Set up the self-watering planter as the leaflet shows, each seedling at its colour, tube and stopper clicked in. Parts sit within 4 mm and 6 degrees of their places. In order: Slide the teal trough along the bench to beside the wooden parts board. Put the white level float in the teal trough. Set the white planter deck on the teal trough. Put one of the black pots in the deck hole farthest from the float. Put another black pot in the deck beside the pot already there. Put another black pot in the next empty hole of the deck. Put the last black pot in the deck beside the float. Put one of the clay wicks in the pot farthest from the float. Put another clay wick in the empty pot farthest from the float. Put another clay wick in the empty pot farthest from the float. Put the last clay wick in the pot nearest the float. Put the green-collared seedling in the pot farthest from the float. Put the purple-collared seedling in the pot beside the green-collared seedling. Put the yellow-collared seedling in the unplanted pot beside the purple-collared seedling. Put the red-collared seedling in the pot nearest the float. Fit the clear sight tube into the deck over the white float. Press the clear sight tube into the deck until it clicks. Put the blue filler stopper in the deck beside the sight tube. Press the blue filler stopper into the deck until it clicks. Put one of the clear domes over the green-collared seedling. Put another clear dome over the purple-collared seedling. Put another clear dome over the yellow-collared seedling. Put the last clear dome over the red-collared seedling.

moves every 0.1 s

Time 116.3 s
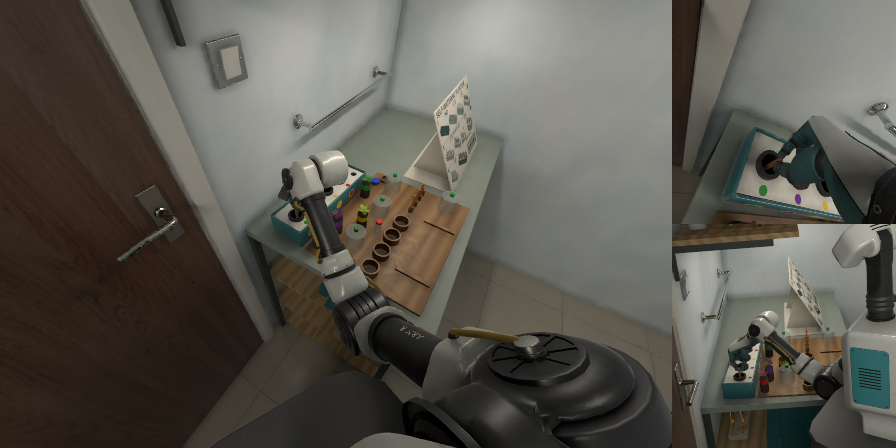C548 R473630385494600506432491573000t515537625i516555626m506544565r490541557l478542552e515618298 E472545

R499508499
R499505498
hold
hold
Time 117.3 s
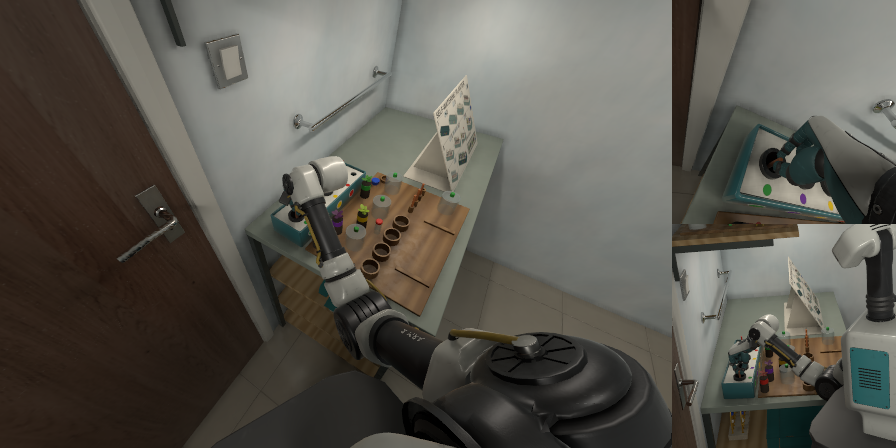C548 R473633385494600506432491573000t515537625i516555626m506544565r490541557l478542552e515619297 E472545

hold
hold
R499498499
hold
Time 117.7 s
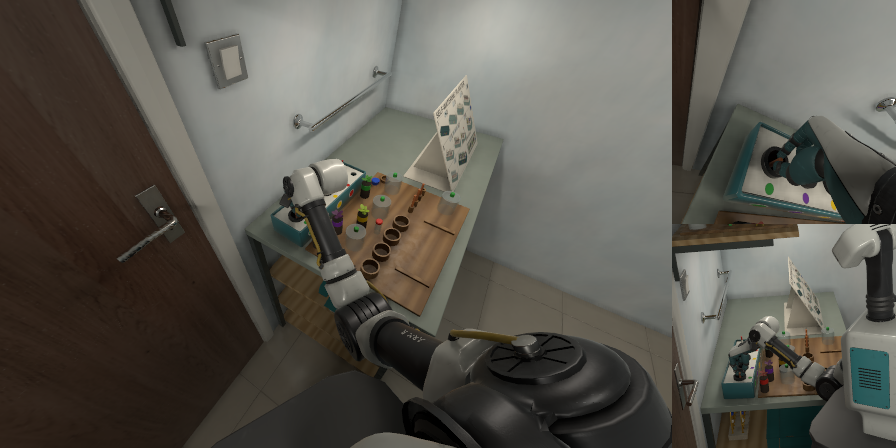C548 R473634385494600506432491573000t515537625i516555626m506544565r490541557l478542552e516620297 E472545

hold
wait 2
Rt500504499i501495499
Rt501500500i500499500
R500499499t500498500i500502500
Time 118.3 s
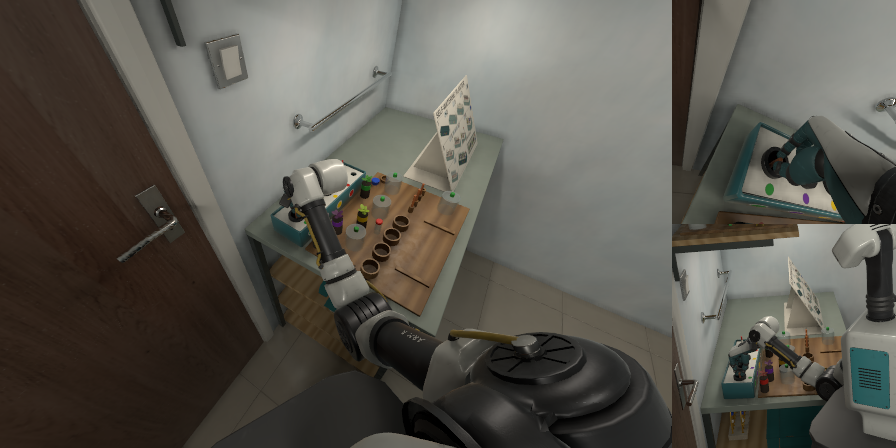C548 R473634385494600506432491573000t515537625i516556627m506544565r490541557l478542552e515620297 E472545

R500498499t500496500i499504500
R500490498t500494499i499507499m500500502r500500502l500500502
R501480499m500499505r500498503l500498504
R507472501500501500500t500498499i500502499m500500504r500499506l500499503
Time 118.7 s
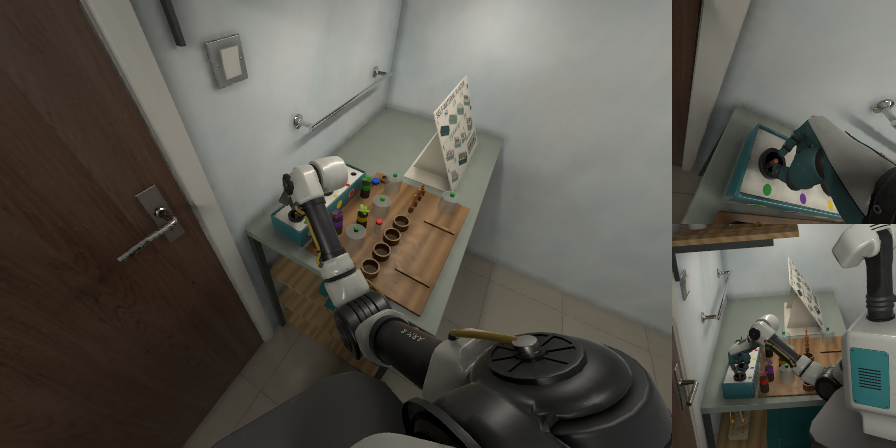C548 R473631385494600506432491573006t515531624i515561626m506544567r490541559l478541554e515619298 E472545

R517472505500502500500t500501500m500501504l501498503
R531480509500505500500m500501503r500500504l501499503
R542489514500506500500m500500502l501499503
R550496516500507500500t500501500m500500502r500500502
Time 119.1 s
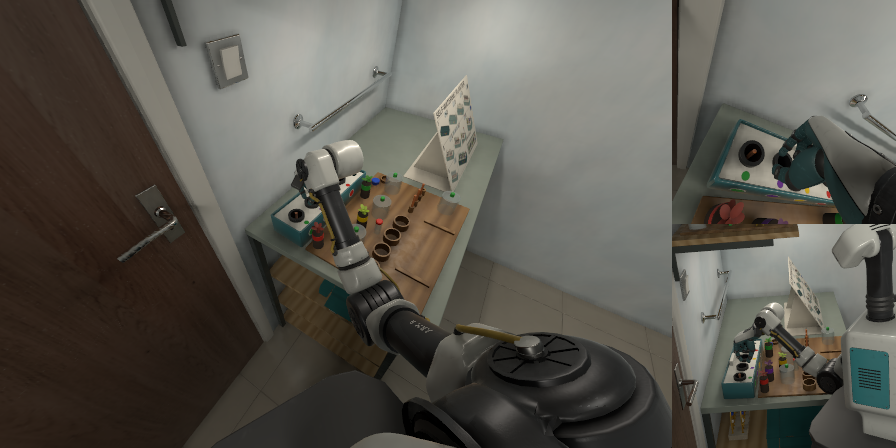C547 R483624389494600507436491576006t515532624i516562625m506544572r490540565l479539558e523617303 E472545

R554497517500508500500m500500502l500500502
R554498517500508500500l500500501
R553499517500508500500
R554498517500508500500m500499501
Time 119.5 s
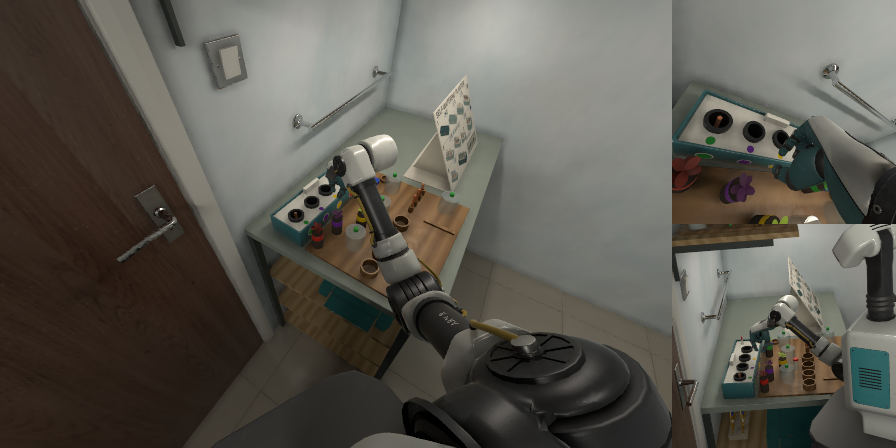C548 R504624397495600507444491583005t515532624i516561625m506544573r490540566l478539560e542616307 E472545

R554498517500508500500
R555498518500508500500
R554498518501508500500
R554499517500509500500
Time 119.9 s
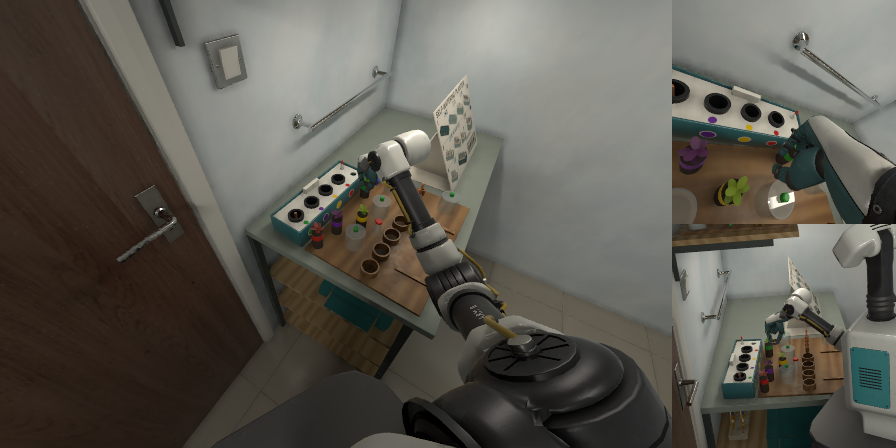C548 R525624404495600507454491588005t515533624i516561625m506543574r490540566l478539560e560610309 E472545

R553498517500508499500
R554497517500508499500
R554497517501508500500
R554498517501508500500
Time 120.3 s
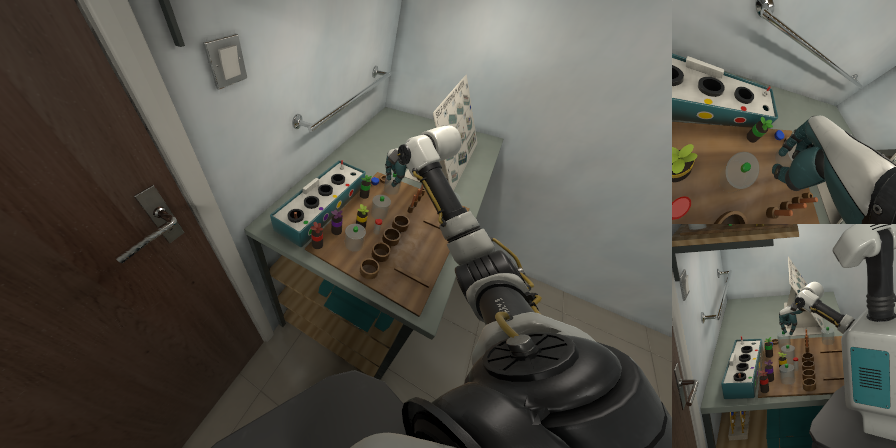C548 R547624411496600508464492593005t515533624i516561625m506543574r490540566l478539560e572602311 E472545

R553498517501508500500
R550498517500508500500
R546498515500507499500
R536498511500506499500
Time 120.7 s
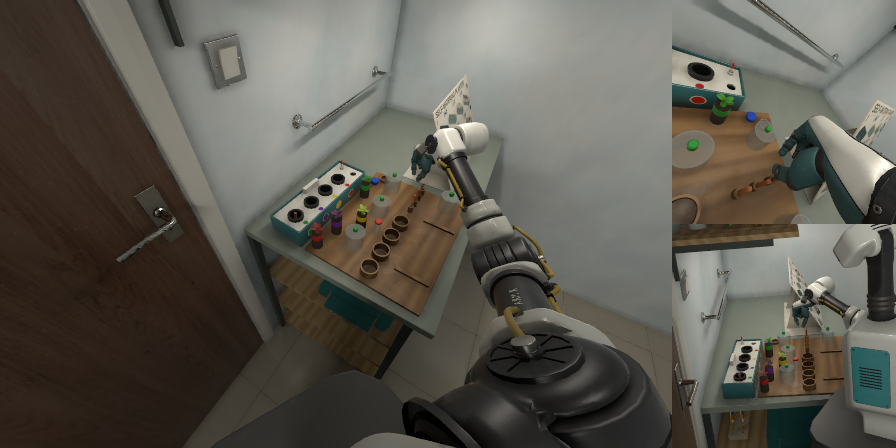C548 R567624419497600508474492596005t515533624i516561625m506543574r490540566l478539560e576595314 E472545

R525498507501504499500
R513498502
hold
hold
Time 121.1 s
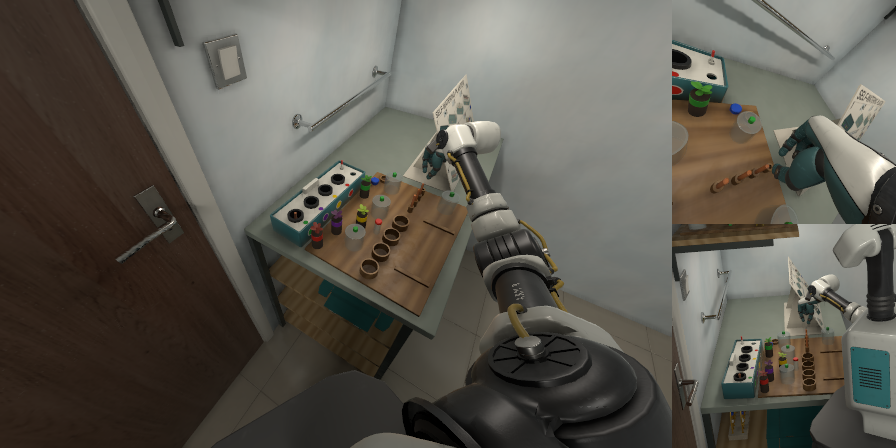C548 R574624421498600509477491597005t515533624i516561625m506543574r490540566l478539560e576593315 E472545

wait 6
R499497498
hold
hold
hold
R500504499t500498500i500502500
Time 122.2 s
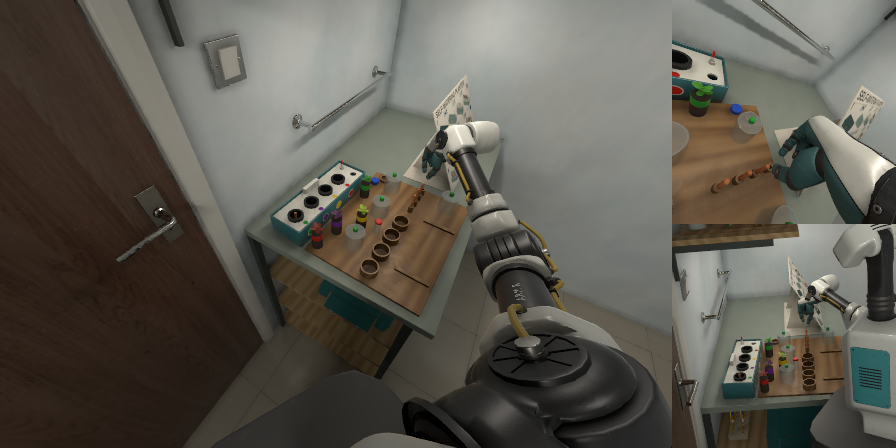C548 R573624421498600509477491597005t515533624i516561625m506543574r490540566l478539560e576593315 E472545

R500511499
R499518499
R500520499
R499518498
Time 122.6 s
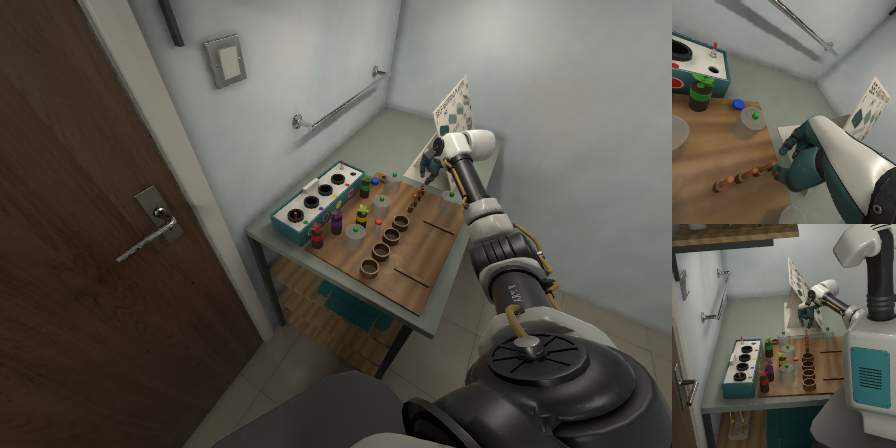C548 R574630421498600509477491597008t515531624i516563625m506543574r490540566l478539560e575595314 E472545

R499514498
R499507498
hold
hold
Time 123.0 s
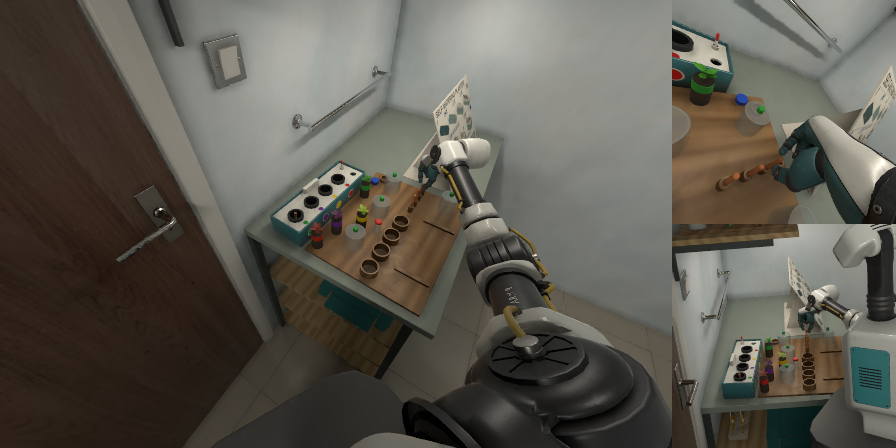C548 R573635421498600509477491597008t515531624i516563625m506543574r490540566l478539560e574596314 E472545

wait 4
R501498499t500506500i500496500
R501499499
Ri500495500
Rt500505500i501495500
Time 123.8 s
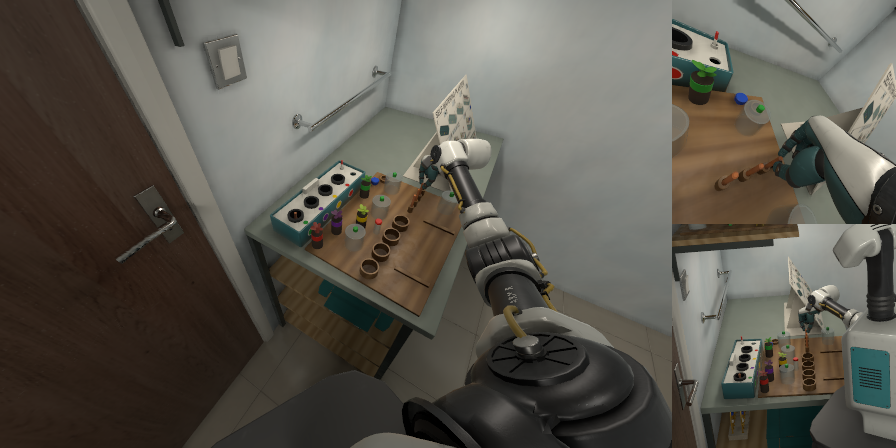C548 R574635421498600509477491597000t515536624i516559625m506543574r490540566l478539560e574596314 E472545

Rt500504500i501495500
Rt500503500
Rt500504498i500496498m500500499
Rt501507497i501493497m500500497r500500497l501500497
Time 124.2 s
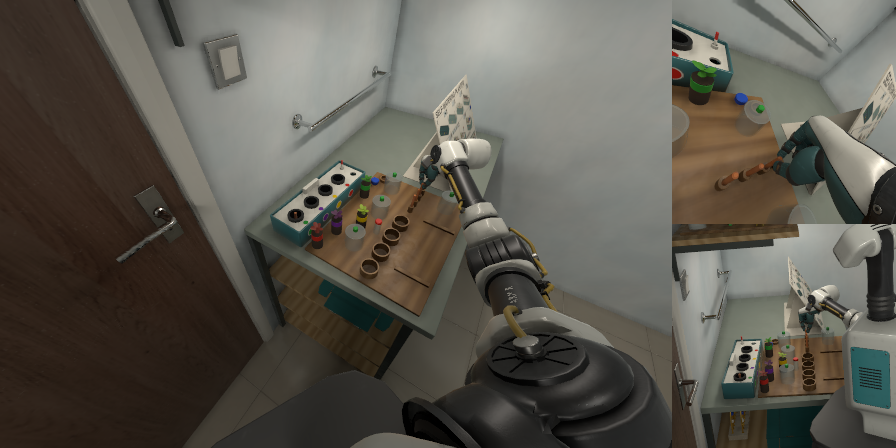C548 R574635421498600509477491597000t515537625i516557626m506543574r490540566l478539559e574596314 E472545

hold
R500496498t501508498i501493498m500500497r500500497
R500487498m500500497r500500497l501500498
R499476498m500500497l501501498
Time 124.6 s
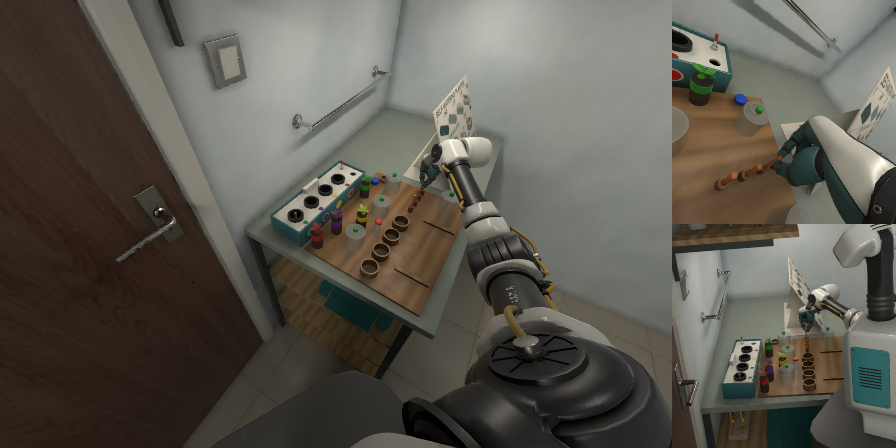C548 R574633421498600509477491597000t515538624i516556625m507543570r490540562l479539556e574595314 E472545

R497462498i501492498m500500497r500500497l500501498
R493453497
R483456494m500500497r500501498l500501498
R470466491
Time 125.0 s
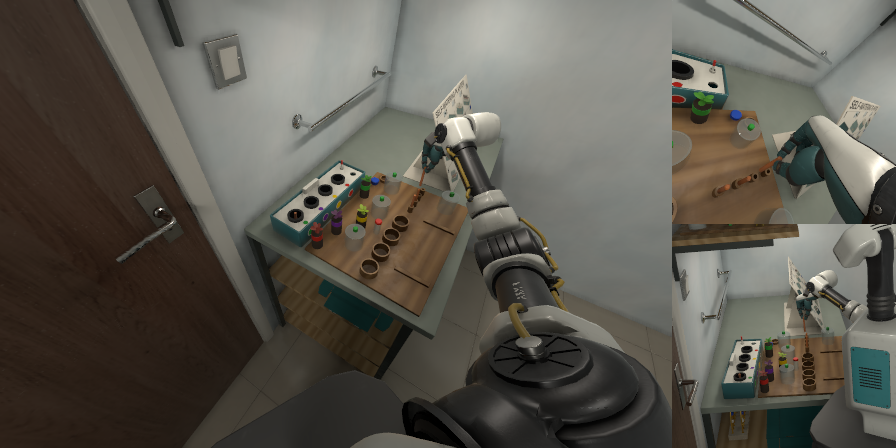C548 R570617420498600509477491597000t515538625i516556626m507544566r490540559l479540554e576592315 E472545

R455481488
R446491487m500501498r500501499l500501499
R441497486
R441499485
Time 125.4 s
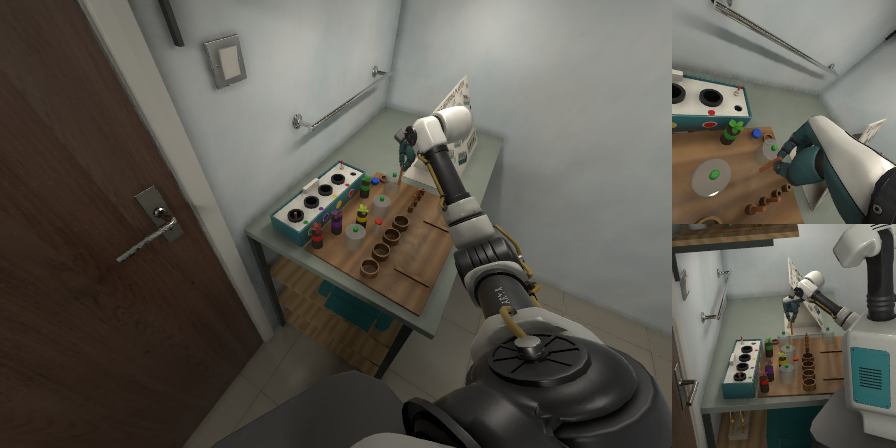C548 R549614416498600509477491597000t515538625i516556626m507545564r490541558l478542552e569598315 E472545

R442498485r500501499
R442498485
R441498486
R441499486
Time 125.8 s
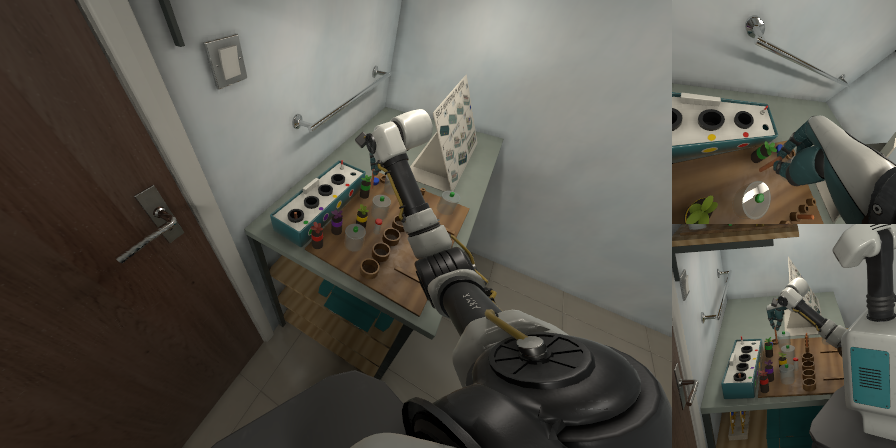C548 R526614410498600509477491597000t515538625i516556626m507545564r490542557l478542552e553606315 E472545

R440498486
R441498485
R441497485
R442498485
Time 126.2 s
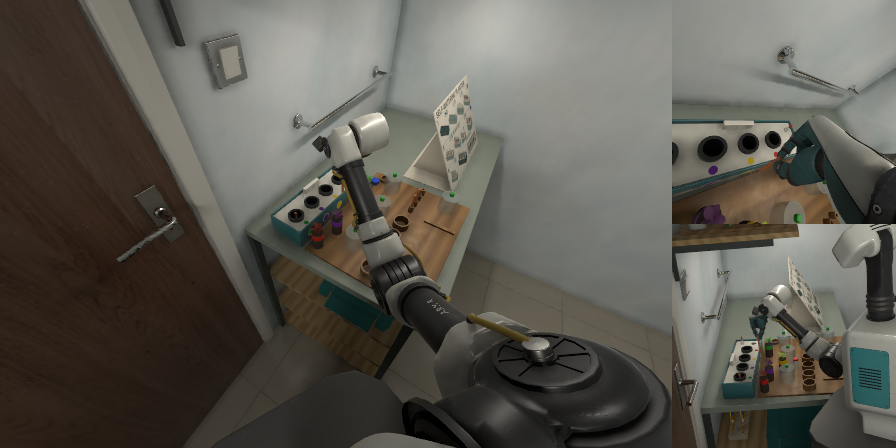C548 R504614405498600509477491597000t515538625i516556626m507545564r490542557l478542552e531610313 E472545

R444498487
R448499487
R459498490
R471499492
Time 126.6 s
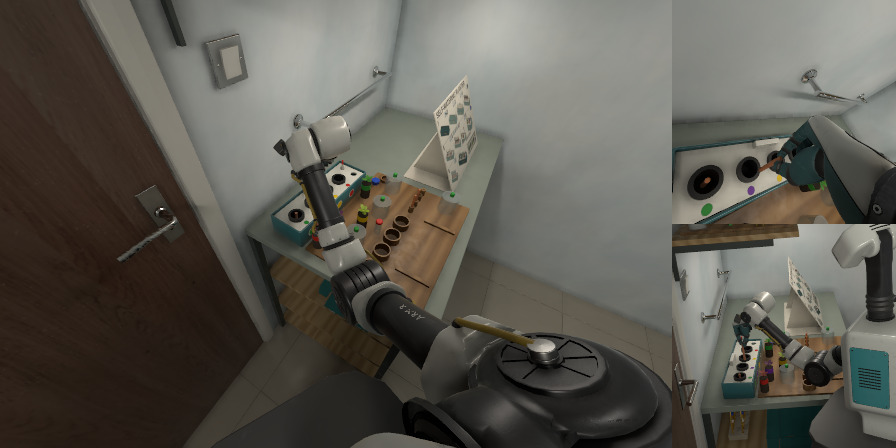C548 R486614401498600509477491597000t515538625i516556626m507545564r490542557l478542552e513610309 E472545

R486498496
R495498497
hold
hold
hold
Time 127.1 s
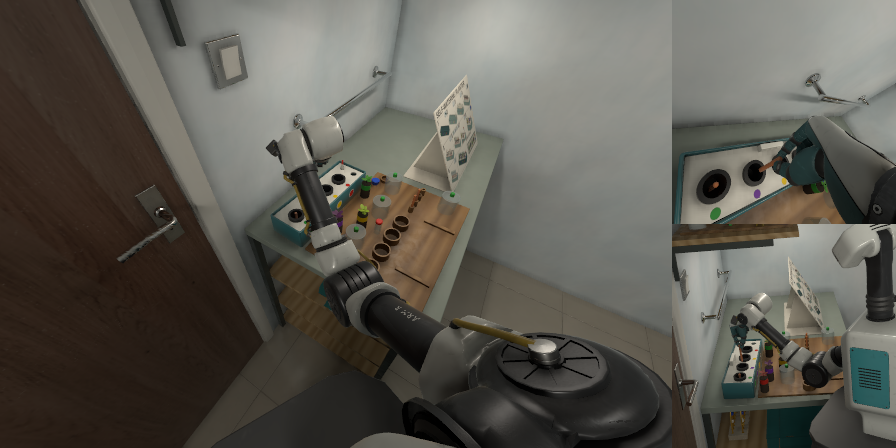C548 R483614400498600509477491597000t515538625i516556626m507545564r490542557l478542552e510609308 E472545

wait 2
R500510499500501501500
R501522499500501502500
R501530498500500502500
R501527498501500502500
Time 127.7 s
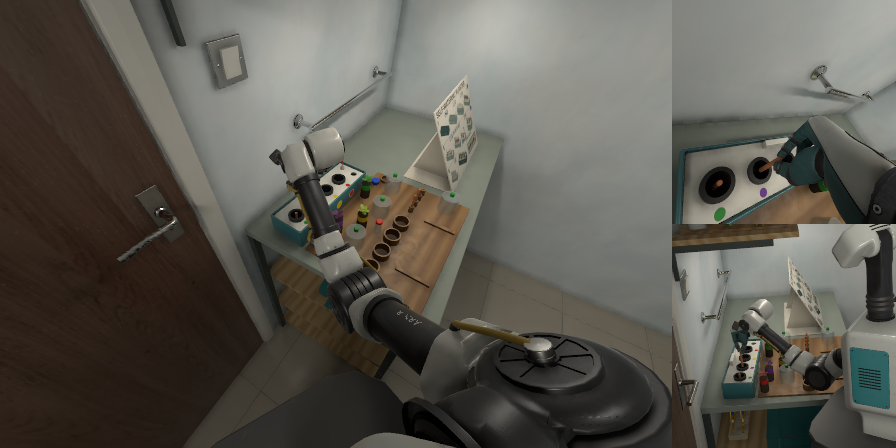C548 R483621400496600508478491597000t515538625i516556626m507545564r490542557l478542552e512612305 E472545

R500521498
R500514498
R499510499
R499509499
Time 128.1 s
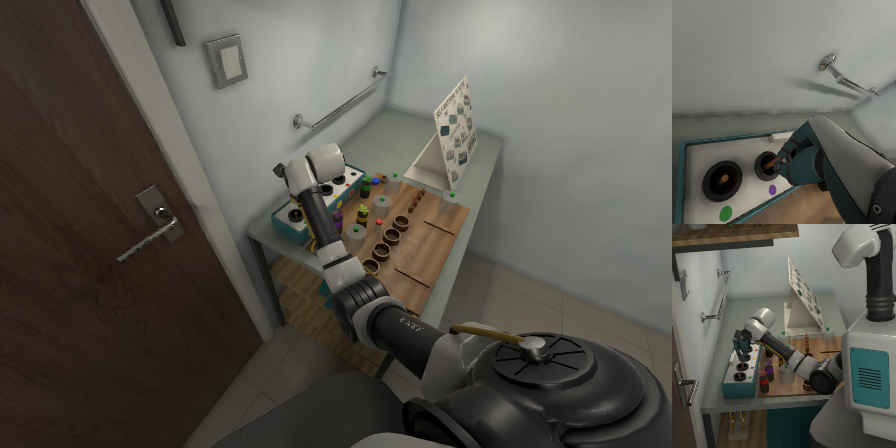C548 R483629400495599509478490597000t515538625i516556626m507545564r490542557l478542552e514615303 E472545

R499509499
R500508498
hold
hold
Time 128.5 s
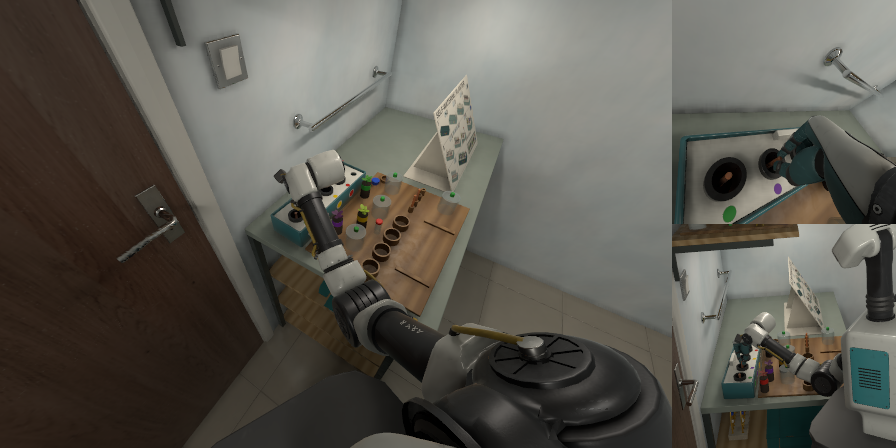C548 R483632400495599509478490597000t515538625i516556626m507545564r490542557l478542552e514616301 E472545

R500498499
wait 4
R499502499
R499505499
hold
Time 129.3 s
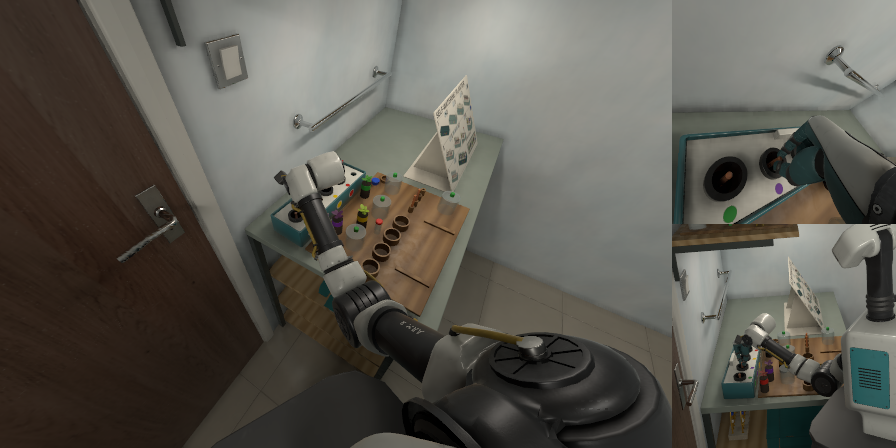C548 R483634400495599509478490597000t515538625i516556626m507545564r490542557l478542552e515616301 E472545

R500500498
hold
hold
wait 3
Rt501504499i501496499
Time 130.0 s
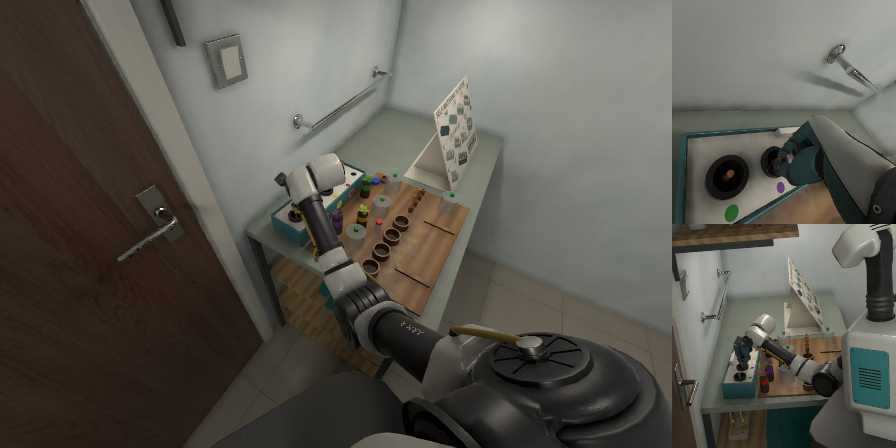C548 R484634400495599509478490597000t515538625i516556626m507545564r490542557l478542552e515617301 E472545

R499499499t500499500i500499500
Rt500498500i500502500
R500497499t500496500i499504500
R500488499t500496500i499505500
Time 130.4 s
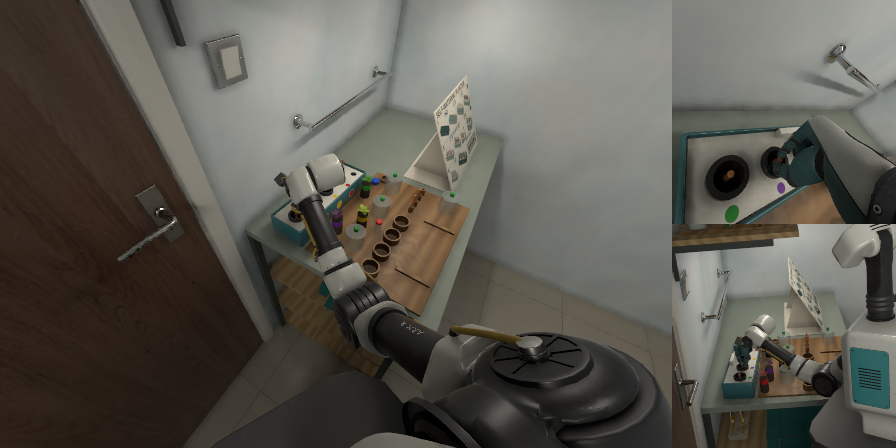C548 R483634400495599509478490597001t515536625i516558626m507545564r490542557l478542552e515617301 E472545

R502479499
R508472500m500500502r500500502l500499502
R518472502m500501504r500499504l500500503
R533480504500499499500i500500499m500500505l500498504
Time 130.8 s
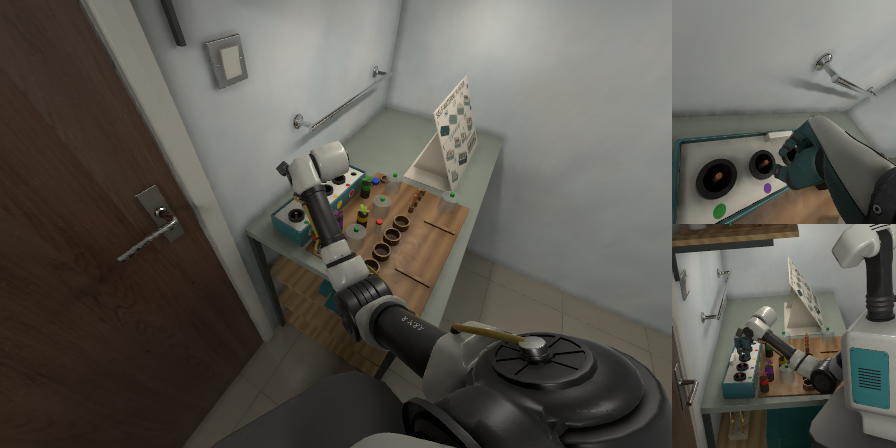C548 R487626400495599509478490597006t515532625i515562626m507545566r490542559l478541554e516615304 E472545

R546490506m500499507l500499503
R555497507m500498505r500500502
R557497508m499499504l500500502
R557497508r500500502
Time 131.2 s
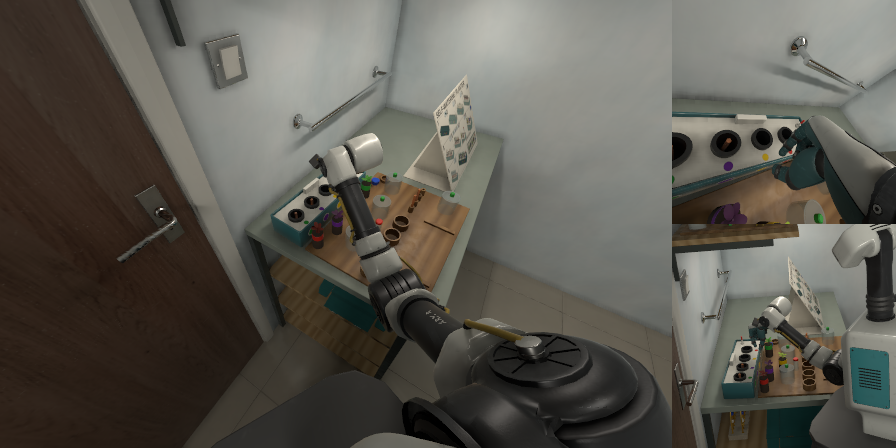C548 R504624403496599509477490597005t515532625i515561625m507543572r490541562l478540557e534615308 E472545

R556498508r500500502
R557498508500500499500l501500501
R558498508m500500501r500500502
R557498508
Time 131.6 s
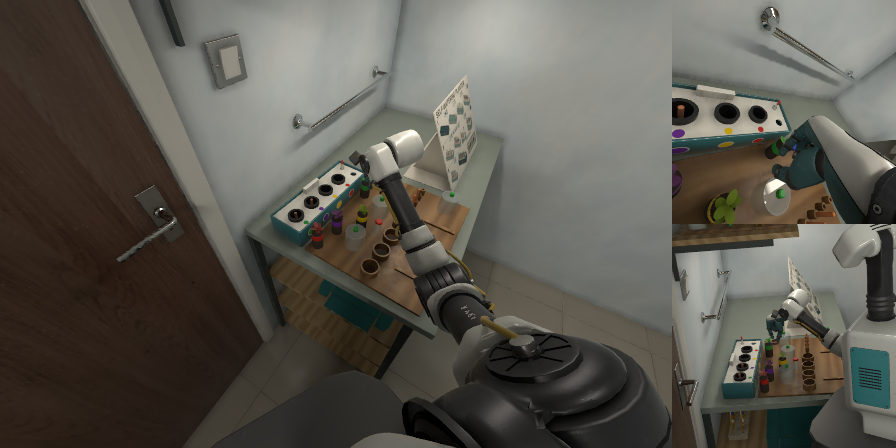C548 R529623407497600509477490597005t515532625i515561625m506543574r490541564l479540559e556611310 E472545

R558498508r500499501l500499501
R557498508r500499501
R557498508500500499500
R555498507
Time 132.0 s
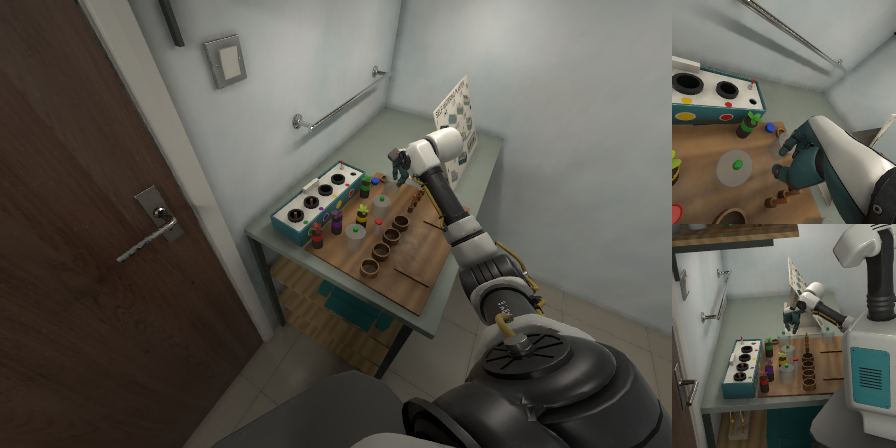C548 R551624411497600509477491597005t515532625i515561625m506543574r490540566l478539560e574602309 E472545

R551498507
R539498505
R527498503
R513497500
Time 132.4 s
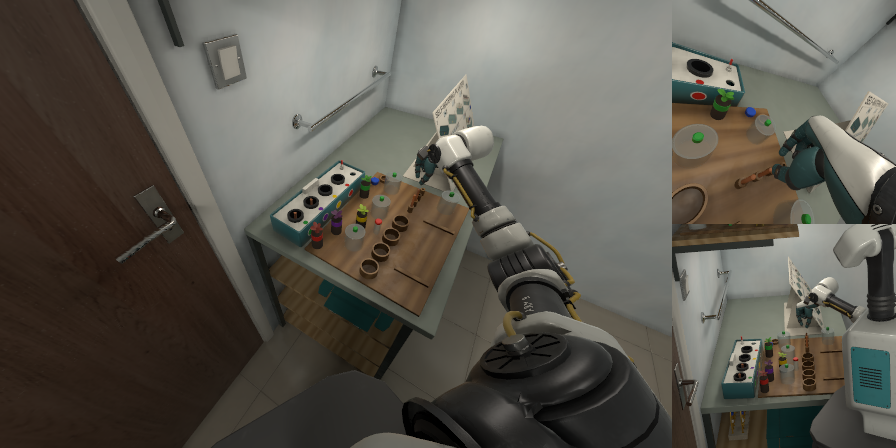C548 R567624414497600509477491597005t515532625i515561625m506543574r490540566l478539560e583595308 E472545

hold
hold
hold
R499499499
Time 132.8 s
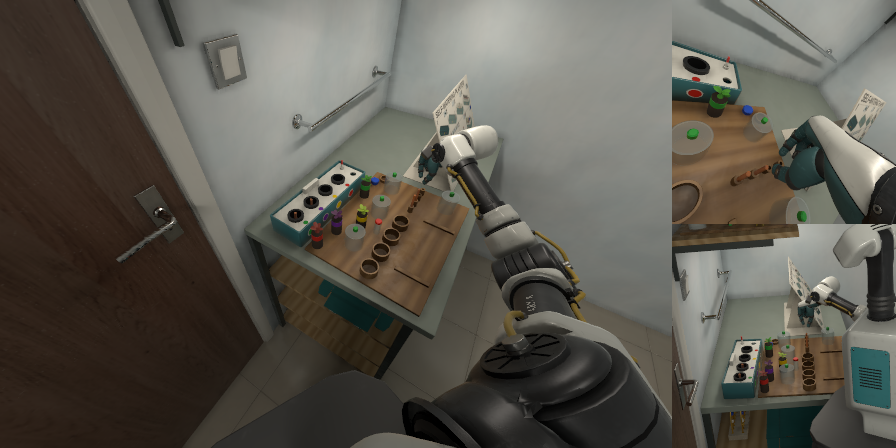C548 R569623414497600509477491597005t515532625i515561625m506543574r490540566l478539560e584594308 E472545

hold
hold
hold
R499504498500500499500t500498499i500502500
R499511497
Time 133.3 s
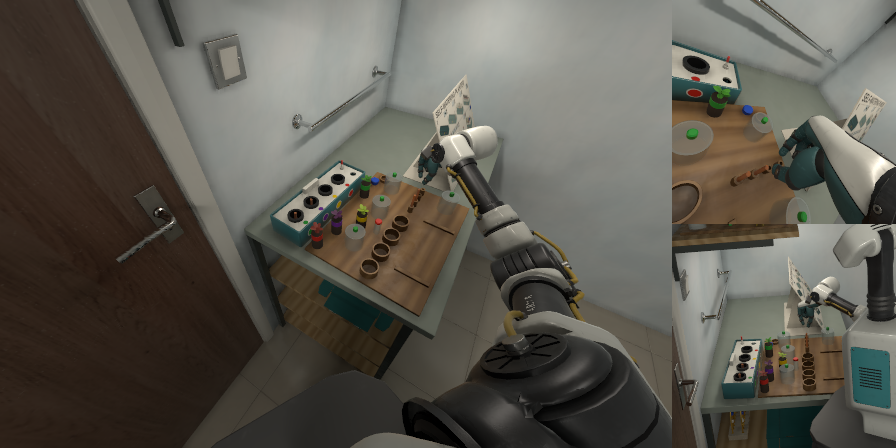C548 R569624414498600509477491597006t515532625i515562625m506543574r490540566l478539560e583595308 E472545

R499519497t500498500
R500521498
R499519498
R499514498
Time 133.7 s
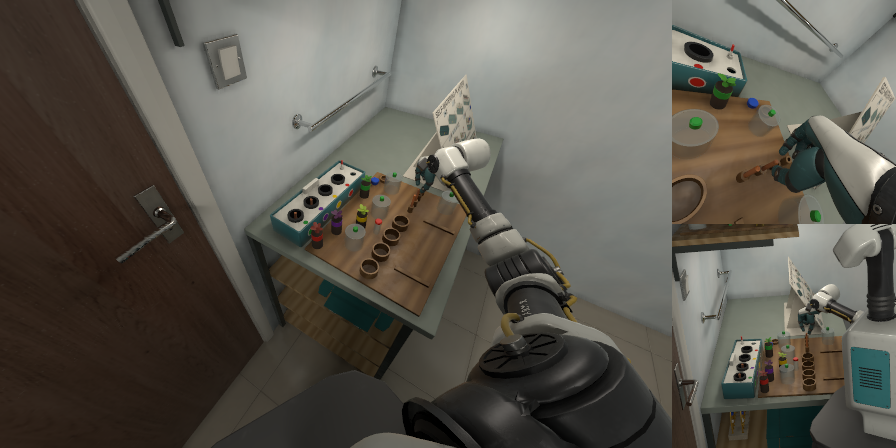C548 R569632414498600508477491597008t515530625i516563625m506543575r490540566l478539560e581598307 E472545

R500507498
hold
hold
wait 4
R499498500t500506500i500496501
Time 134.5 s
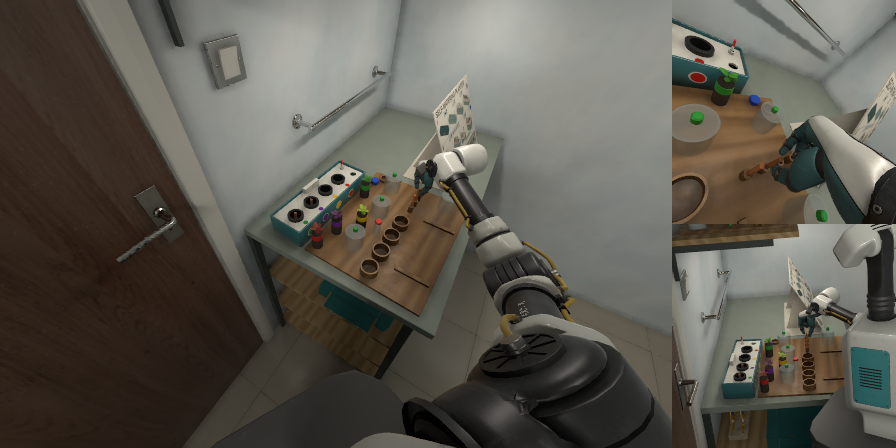C548 R569635414498600508477491597008t515530625i516563625m506543575r490540566l478539560e581599307 E472545

R500499500
R500499500t500506500i500495500
Rt500505500i501493500
Rt500505500i501493500
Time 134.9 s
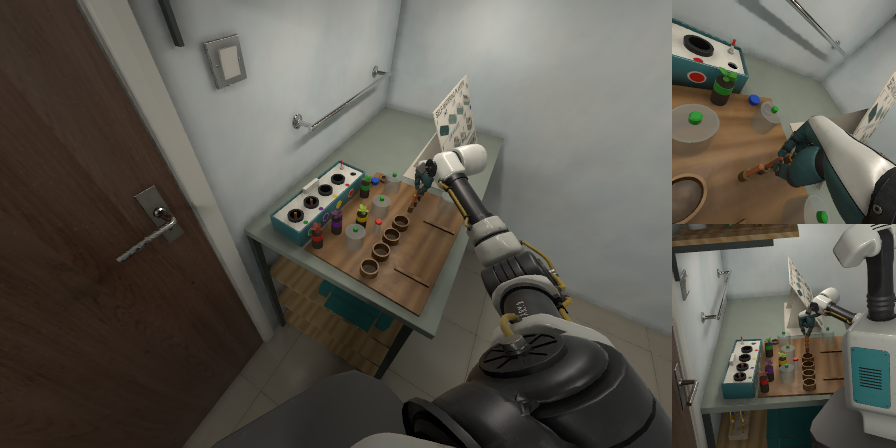C548 R569635414498600508477491597000t515536625i516558626m506543575r490540566l478539560e580599307 E472545

Rt500502500
Rt501505498i501494497m500500499r500500499
Rt501509496i501491496m500500497r500500497l501500497
Ri501493497
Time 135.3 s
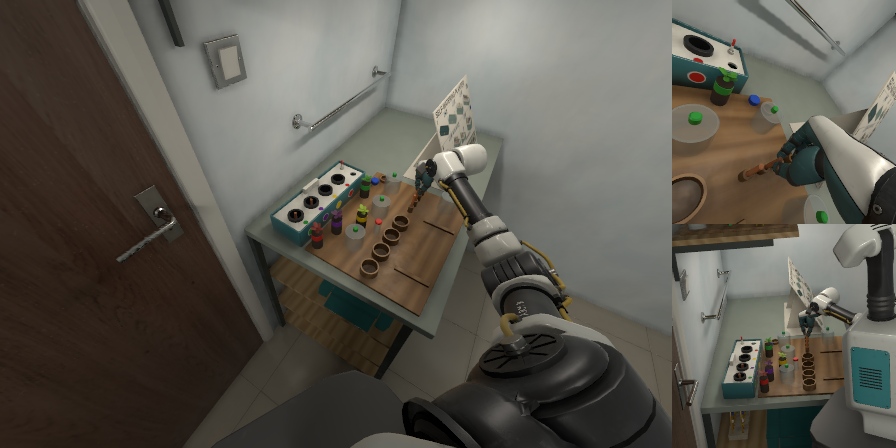C548 R569635414498600508477491597000t515537625i516555626m506543573r490540565l479539559e580599307 E472545

R499497499t501511497i502491497m500500497r500500497
R499489498t501509498m500500497r500500497l501500497
R499478498m500500497
R498464498i501490497m500500497r500500497
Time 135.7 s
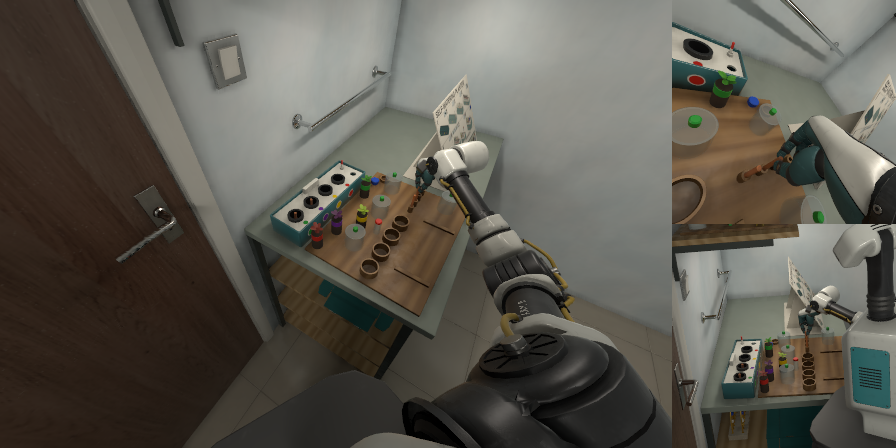C548 R569632414498600509477491597000t515538625i517556626m506543569r491540561l479539555e581598307 E472545

R495455499m500500497l500501498
R486456499
R474465499t501509497m500500497r499501498
R459479499
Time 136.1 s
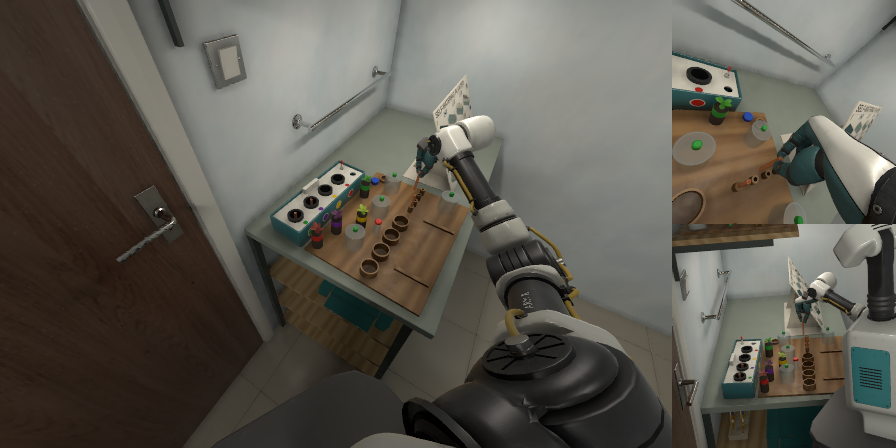C548 R564617414498600509477491597000t515537625i516556626m506544566r491540559l479540553e580595311 E472545

R449489499t501507498i501493498m500501499r499502499l500501499
R443496499m500501501r500501500l500501500
R443497499m500500502r500501501l500500501
R443498499r500500502
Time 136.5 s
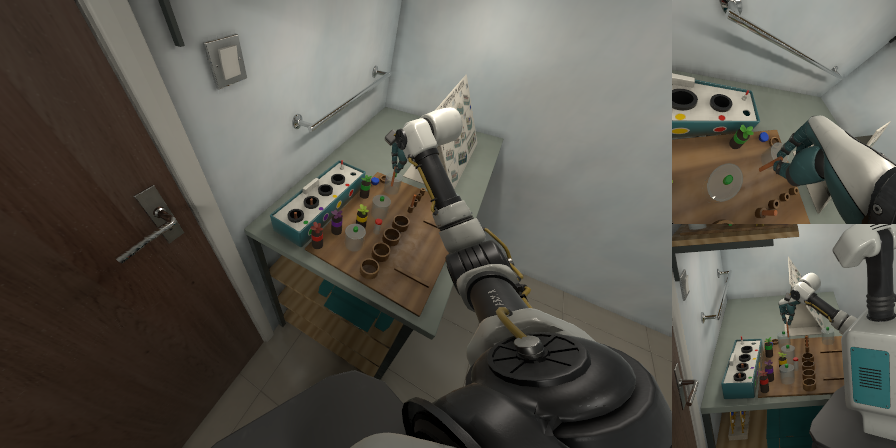C548 R543614414498600508477491597000t515537625i516556626m506544566r490541558l479541553e564602315 E472545

R443498499m500500502l500499502
R443498499
R443498499
R443498499
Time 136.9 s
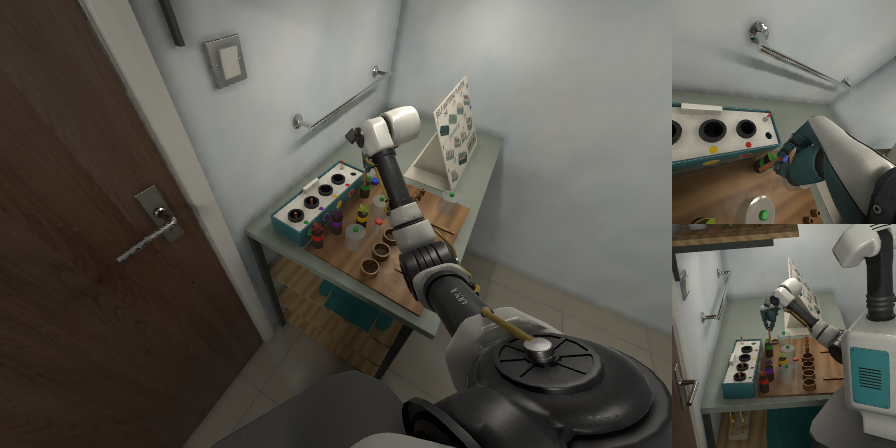C548 R521614414498600509477491597000t515537625i516556626m506544568r490541560l478540555e543605318 E472545

R443499499
R446498499
R451498499
R462498499
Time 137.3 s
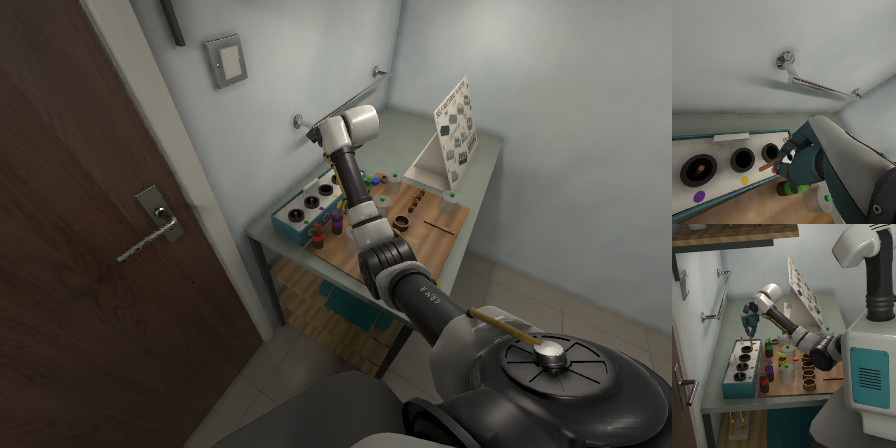C548 R500614414498600508477492597000t515537625i516556626m506544568r490541560l478540555e524603317 E472545

R473498499
R487498499
R495498499
hold
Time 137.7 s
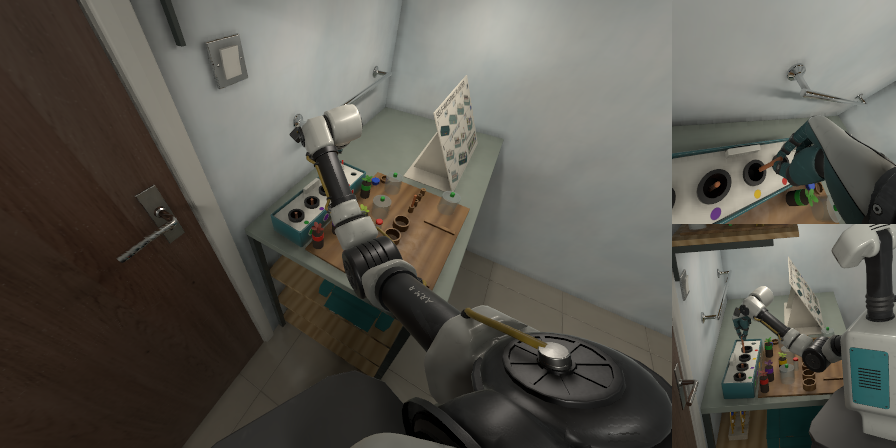C548 R493614414498600509477491597000t515537625i516556626m506544568r490541560l478540555e518602317 E472545

hold
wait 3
R500509498500501501500
R500520498
R501529498
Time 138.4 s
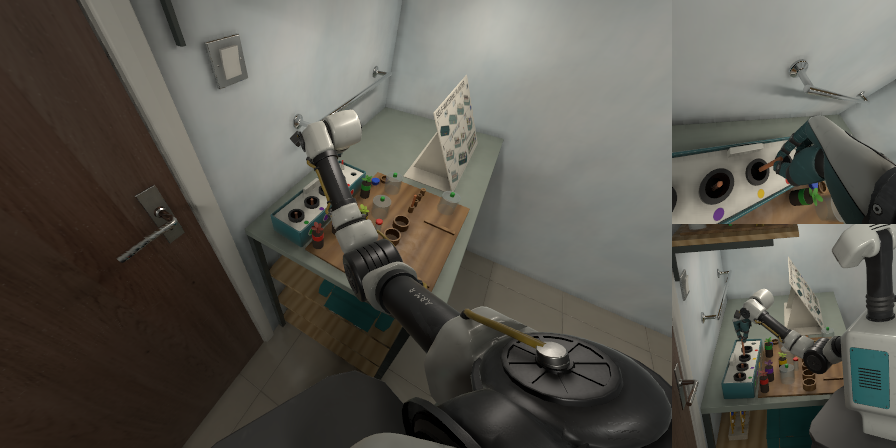C548 R493618414497600508478491597000t515537625i516556626m506544568r490541560l478540555e519604316 E472545

R501527498
R500521498501500501500
R499514498
R499509499
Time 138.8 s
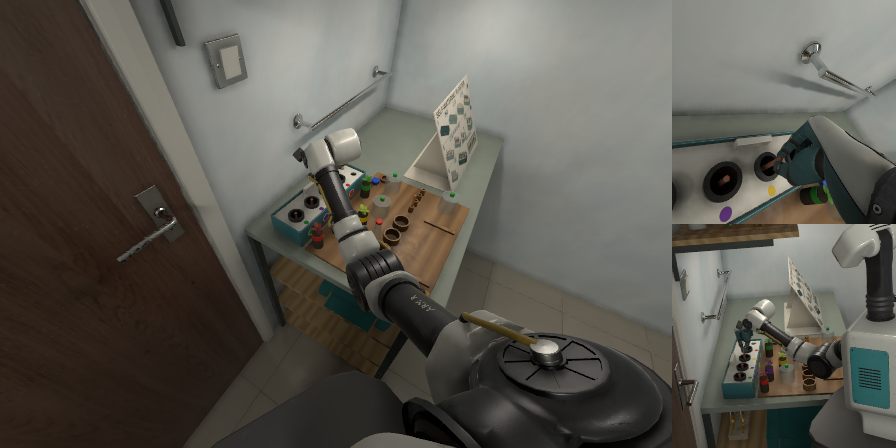C548 R493627414497600509478491597000t515537625i516556626m506544568r490541560l478540555e520607313 E472545

R500508499
R500509499
R500508498t502507498
R500504498
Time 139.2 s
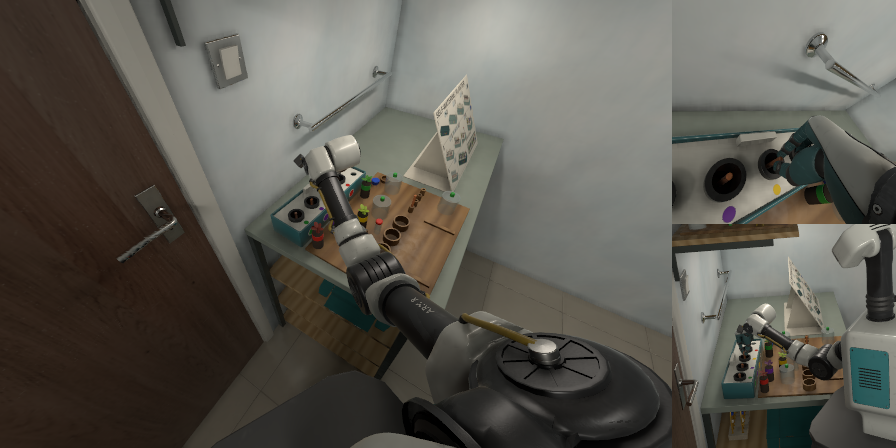C548 R494632414497600509478491597000t515537625i516556626m506544568r490541560l478540555e520608312 E472545

hold
R499498499
hold
hold
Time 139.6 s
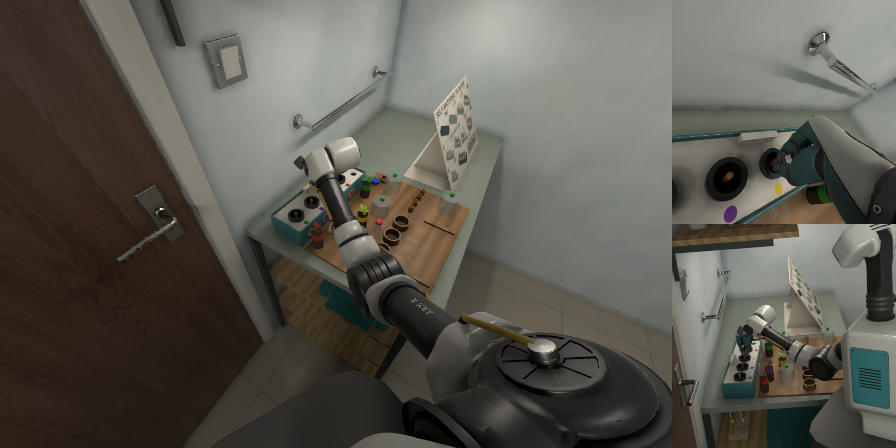C548 R493632414497600509478490597000t516537625i516556626m506544568r490541560l478540555e520609312 E472545

hold
hold
hold
R500501499
